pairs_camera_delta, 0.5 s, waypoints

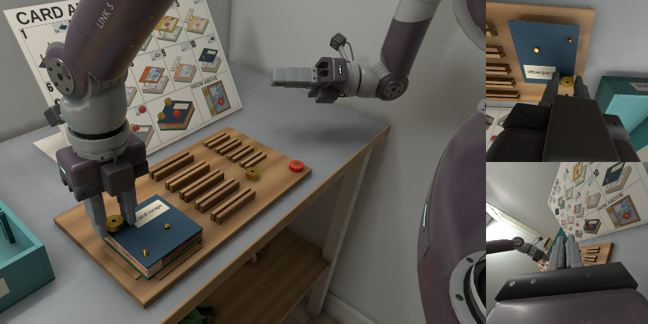R 67 -164 749, -99 -1 -11, -11 14 98, 8. L -180 79 539, -7 81 58, -74 35 -57, 31. Base. Camera 450, 7 -81 -59

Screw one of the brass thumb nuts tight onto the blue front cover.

R: position x=+0 y=+0 z=+0 rotation rx=+0.0 ry=+0.0 rz=+0.0 grip=+1 | L: position x=+1 y=+1 z=+0 rotation rx=-0.3 ry=+2.1 rz=+1.7 grip=-15 | base forward=+0 left=+0 turn_left=+0.0
